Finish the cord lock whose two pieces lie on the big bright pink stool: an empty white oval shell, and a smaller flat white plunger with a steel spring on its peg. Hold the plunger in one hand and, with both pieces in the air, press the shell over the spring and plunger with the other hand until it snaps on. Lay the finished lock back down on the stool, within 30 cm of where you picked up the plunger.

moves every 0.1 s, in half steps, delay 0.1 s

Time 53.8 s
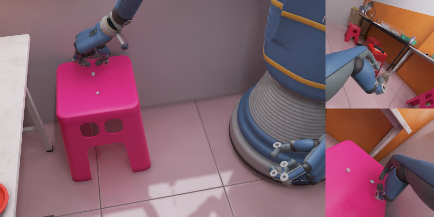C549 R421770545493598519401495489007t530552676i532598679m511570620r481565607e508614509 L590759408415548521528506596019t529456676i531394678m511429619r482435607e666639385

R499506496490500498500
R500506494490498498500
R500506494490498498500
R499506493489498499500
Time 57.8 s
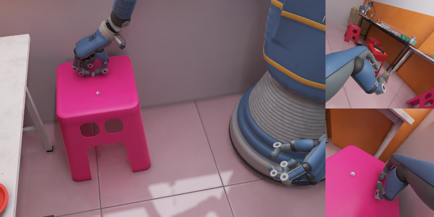C549 R420779540496600499401496490002t530555676i532596679m511570620r481565607e497617530 L590759408415548521528506596019t529456676i531394678m511429619r482435607e666639385

Rt500502500i501495500
Rt500503500i500495500
Rt500503500i500495500
Rt500499500i500499501
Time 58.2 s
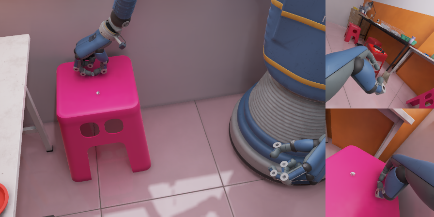C549 R420779540496600499401496490000t529558676i533590678m511570620r481565607e498617530 L590759408415548521528506596019t529456676i531394678m511429619r482435607e666639385

Rt500501498i500499499m500500499r500500499
Rt500502498m500499495r500500495
Rt500503499i500498499
Rm500499495r500500495
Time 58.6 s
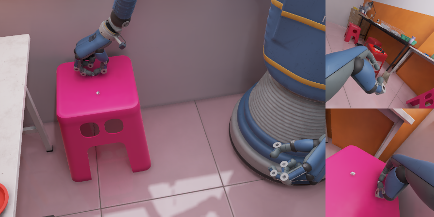C549 R420779540496600499401496490000t529558675i533589678m511569616r481565603e497617530 L590759408415548521528506596019t529456676i531394678m511429619r482435607e666639385

Rm500500495r500500495
Rm500500495r500501495
hold
Rm500501497r500502497
